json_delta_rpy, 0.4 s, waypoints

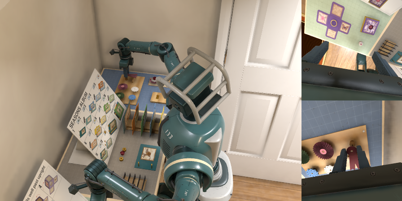R 368 -700 57, 0 0 -100, -16 -99 0, 25. L 356 322 283, 0 0 -100, 0 -100 0, 110. Base. Camera 143 1019 1461, 4 -73 -69, -100 -3 -2

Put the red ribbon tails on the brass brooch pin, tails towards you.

{"right": {"position": {"x": -109.4, "y": 88.0, "z": 7.3}, "rotation": {"roll": 0.1, "pitch": 0.1, "yaw": 0.0}, "grip": 0.21}, "left": {"position": {"x": -0.1, "y": 0.0, "z": 0.0}}, "base": {"forward": -0.1, "left": 0.2, "turn_left": 0.0}}
